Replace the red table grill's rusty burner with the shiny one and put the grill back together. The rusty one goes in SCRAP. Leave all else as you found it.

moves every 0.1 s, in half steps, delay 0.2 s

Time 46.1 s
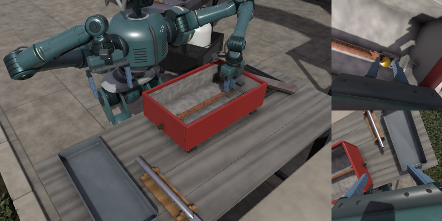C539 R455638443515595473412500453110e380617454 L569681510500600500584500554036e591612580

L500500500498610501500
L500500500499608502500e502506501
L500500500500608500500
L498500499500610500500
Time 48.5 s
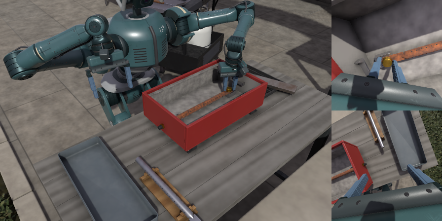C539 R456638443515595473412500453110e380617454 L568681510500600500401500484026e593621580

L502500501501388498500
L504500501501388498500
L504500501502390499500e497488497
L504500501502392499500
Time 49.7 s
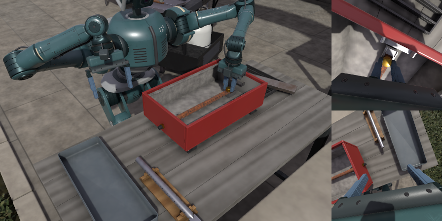C539 R455638443515595473412500453110e380617454 L568681509499600499588500452024e592615580

L503498505502390499500
L503498505502390499500
L503498505502388499500e496486499
L501498504502390499500
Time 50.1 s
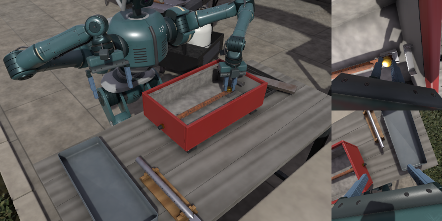C539 R455638443515595473412500453110e380617454 L568681509500600499598500521024e591613580

L501498504502390499500
L501498504502390501500e492484498
L501498502502390501500
L501498502502390499500
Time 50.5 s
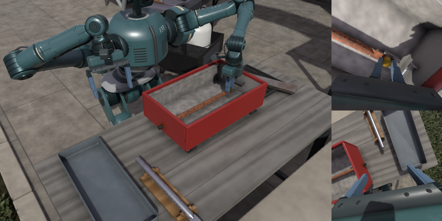C539 R456638443515595473412500453110e380617454 L568681509500600499542501591024e590610580

L499498502502390499500
L499498502502392501500e492480493
L499498502502398501500
L500498500502436501500
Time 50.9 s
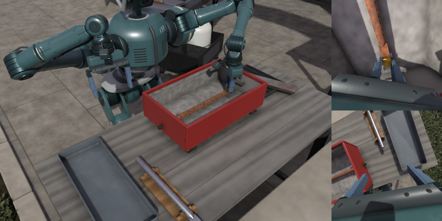C539 R456638443515595473412500453110e380617454 L568681510500600499472501596024e589608580

L502498501502476501500
hold
hold
L500498500500514500512
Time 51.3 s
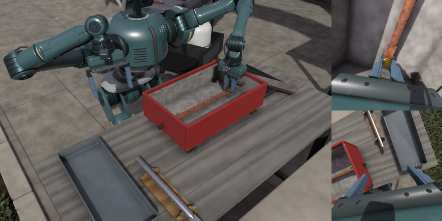C539 R456638443515595473412500453110e380616454 L568681510500600500430500571024e588605579

L500498500500532500500
L500500500502564501500
L500502500500594500500
L500500500499608502500e505512504
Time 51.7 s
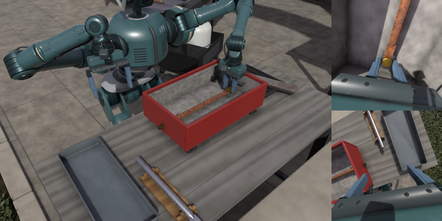C539 R456638443515595473412500453110e380616454 L568681510500600500443500582036e589607579

L500500500499608502500
L500500500500608500500
L500500500500610500500
L500500500500610500500e504508501
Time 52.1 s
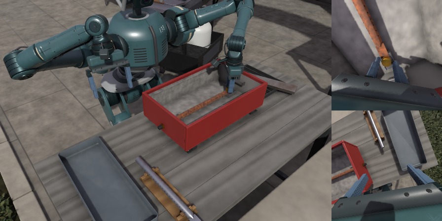C539 R456638443515595473412500453110e380617454 L569681510500600500518500598036e590610580

L500500500499608502500
L500500500499610502500
L500502500498610499500e503510503
L500502500498610499500
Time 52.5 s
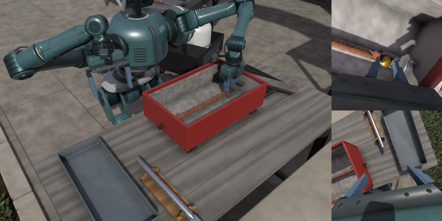C539 R456638443515595473412500453110e379616454 L568681510500600500584500554036e591612580

L500500500500610500500
L500500500499608502500
L500500500499608502500e501506502
L500500500500610500500
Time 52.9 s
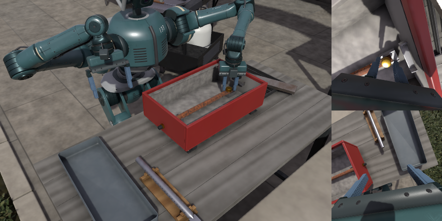C539 R455638443515595473412500453110e379616454 L569681510500600500599500485036e592614580

L500498500500608500500
L500500500499610502500
L500500500499610502500e502506501
L500500500500610500500
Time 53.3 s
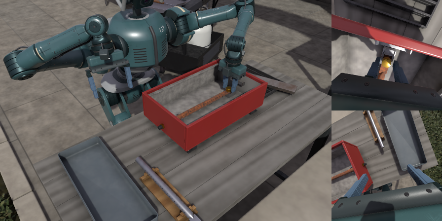C539 R456638443515595473412500453110e380617454 L569681510500600500548500412036e592617580

L500500500500608500500
L499502502499610502500e502508501
L500500500499610502500
L500500500500608500500
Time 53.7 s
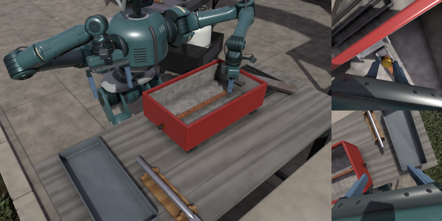C539 R456638443515595473412500453110e380616454 L569681510500600500469500405036e593619580

L500500500498608499500e500504500
L500500500499608502500
L500500500499602502500
L500500500500566500500
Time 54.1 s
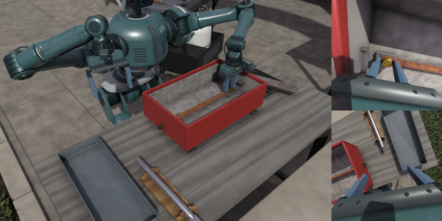C539 R456638443515595473412500453110e379616454 L569681510500600500414500449036e593620581

hold
hold
hold
L500500500500486500464
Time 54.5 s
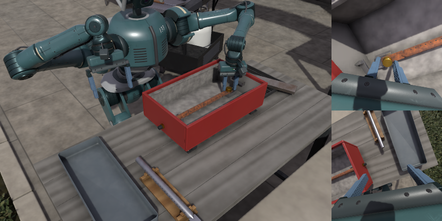C539 R456638443515595473412500453110e380616454 L569681510500600500400500496036e593621581

L500500500500468500500
L500500500500436500500e498492499
L502500499500408500500
L502500499501392498500
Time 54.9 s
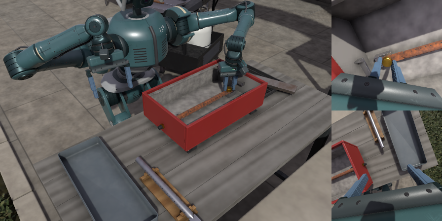C539 R455638443515595473412500453110e380616454 L568681510500600500402500479024e593620580

L502500499501390498500e498490499
L504500499501390498500
L504500501501388498500
L504500501501388498500e496488499
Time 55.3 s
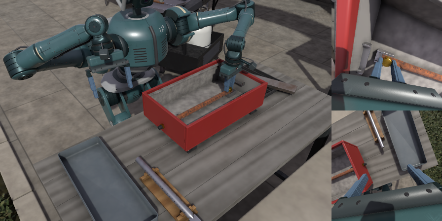C539 R455638443515595473412500453110e379616454 L568681510499600500445499416024e593619580

L506500502502390499500
L506500502502388499500
L506500502502388499500e496488499
L505500504502388499500
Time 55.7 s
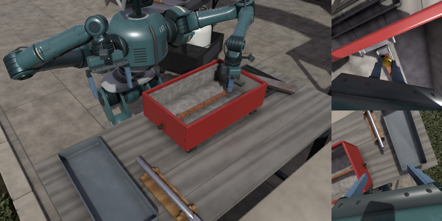C539 R455638443515595473412500453110e379616454 L568681509499600499514499401024e592617580

L505500504502390499500
L505500504502390499500
L505500506504390499500e495484496
L503500505504390499500
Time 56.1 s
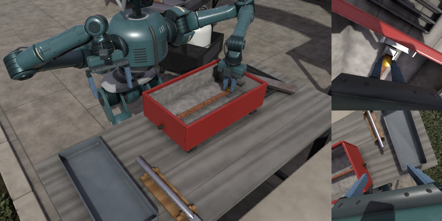C539 R455638443515595473412500453110e380617454 L568681509499600499582500443024e592616581

L503500505504390499500
L503500505502388499500
L503500505502388499500e496486499
L501500504502390501500
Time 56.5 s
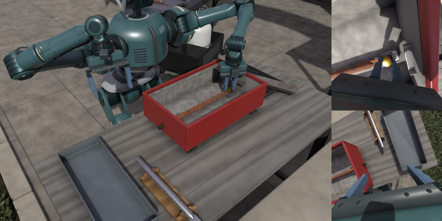C539 R456638443515595473412500453110e380617454 L568681509500600499598500521024e591613580

L501498504502390501500e494484498
L501498504502390501500
L501498504502390501500
L499498502502390499500e493482496
